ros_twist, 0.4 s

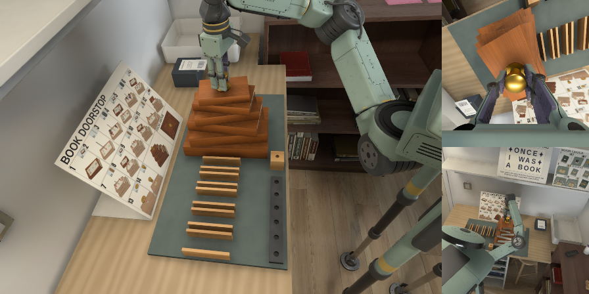R 681 59 1115, 0 0 -100, -18 98 0, 33. Base. Camera 266 550 1570, 45 -48 -76, -80 -59 -10

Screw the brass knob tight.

twist: {linear: {x: 0.000, y: 0.000, z: 0.000}, angular: {x: 0.02, y: 0.00, z: -2.07}}
gripper: {position: 0.000}
cmd_vel: {linear: {x: 0.000, y: 0.000}, angular: {z: 0.000}}
